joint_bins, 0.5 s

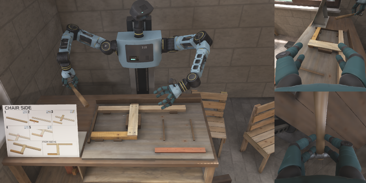R joints 39 119 -40 118 111 -81 60, 319 -473 149, 0 0 -100, 60 -80 1, 16, tips 19 -16 129, 19 17 131, -19 17 130, -19 -17 130. L joints 129 41 -147 86 -162 -49 -9, 572 120 213, 20 -88 -44, -98 -22 0, 90, tips 19 53 131, 19 -53 131, -19 -53 131, -19 53 131. Torso joints 611. Base. Camera 1608 74 1083, -79 -6 -61, -3 100 -6

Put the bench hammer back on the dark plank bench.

115 128 132 124 129 135 207 2 128 128 128 128 128 128 128 128 128 128 128 128 128 128 128 128 128 128 128 205 128 128 128 128 128 128 128 128 128 128 128 128 128 128 128 128
